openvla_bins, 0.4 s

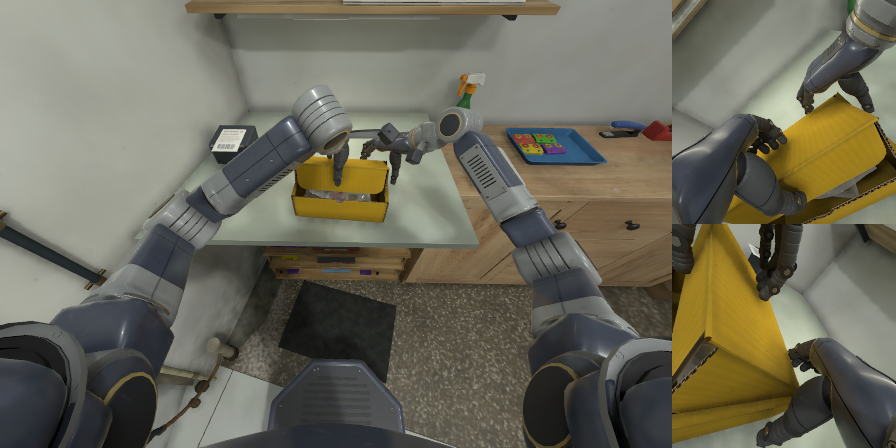R 119 -155 669, -15 49 86, -75 -62 22, 93, tips 15 -8 124, 21 100 125, 4 101 126, -12 101 122, -28 101 104. L 7 -134 570, 1 52 85, -9 85 -52, 67, tips 16 -6 124, 21 -88 125, 4 -89 125, -13 -89 122, -27 -90 109. Base. Camera 507, 0 -60 -80

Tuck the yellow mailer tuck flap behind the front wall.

128 127 129 128 129 129 208 128 128 128 128 128 128 128 128 128 128 128 128 128 128 128 127 139 134 158 131 127 137 127 128 128 128 128 128 128 128 128 128 128 128 128 128 128 128 128 128
